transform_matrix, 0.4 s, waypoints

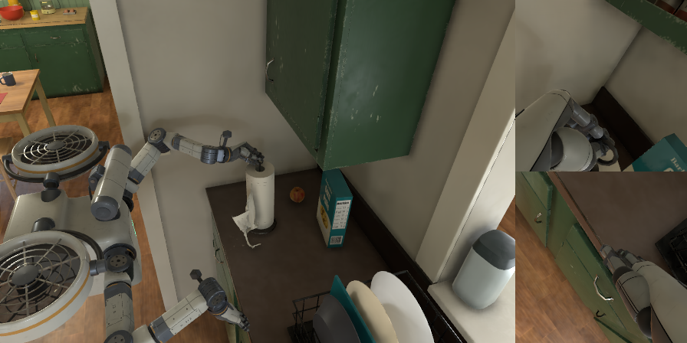R 315 -375 1014, -41 -16 -90, 84 32 -44, 29, tips 56 104 74, 27 144 97, 4 153 102, -18 145 98, -39 120 89. L 619 147 1259, 83 -34 -43, -37 -93 2, 0, tips 11 -48 122, 20 -46 124, 3 -54 125, -12 -45 120, -28 -49 109. Camera 249 -1013 2107, 23 76 -60, 96 -29 1
right matrix: -0.355 0.840 -0.409 0.315 0.935 0.319 -0.157 -0.375 -0.002 -0.438 -0.899 1.014; gripper: 0.029; thumb: 0.056 0.104 0.074; index: 0.027 0.144 0.097; middle: 0.004 0.153 0.102; ring: -0.018 0.145 0.098; little: -0.039 0.120 0.089
left matrix: 0.406 -0.375 0.833 0.619 -0.149 -0.927 -0.344 0.147 0.902 0.015 -0.432 1.259; gripper: 0.000; thumb: 0.011 -0.048 0.122; index: 0.020 -0.046 0.124; middle: 0.003 -0.054 0.125; ring: -0.012 -0.045 0.120; little: -0.028 -0.049 0.109

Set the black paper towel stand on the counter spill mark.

right matrix: -0.355 0.841 -0.409 0.316 0.935 0.318 -0.157 -0.375 -0.002 -0.438 -0.899 1.014; thumb: 0.056 0.105 0.074; index: 0.027 0.143 0.097; little: -0.040 0.123 0.085
left matrix: 0.411 -0.374 0.831 0.617 -0.148 -0.927 -0.344 0.147 0.900 0.019 -0.436 1.257; gripper: 0.024; thumb: 0.014 -0.022 0.124; index: 0.023 -0.072 0.125; middle: 0.002 -0.075 0.126; ring: -0.013 -0.072 0.121; little: -0.028 -0.074 0.109
